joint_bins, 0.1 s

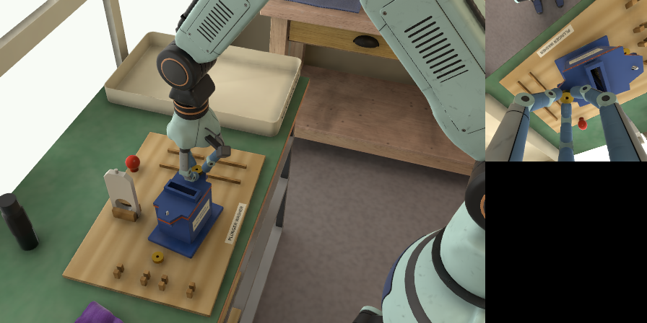R joints -9 32 105 -4 35 -36, 466 71 127, 1 -1 -100, 68 74 0, 17, tips 0 -16 146, 16 7 146, -14 8 146. Torso joints 271. Base. Camera 4 525 814, 42 -55 -72, -79 -62 1

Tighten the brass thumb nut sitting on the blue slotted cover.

127 129 127 126 129 169 4 128 128 128 128 128 128 128 128 128 128 128 128 128
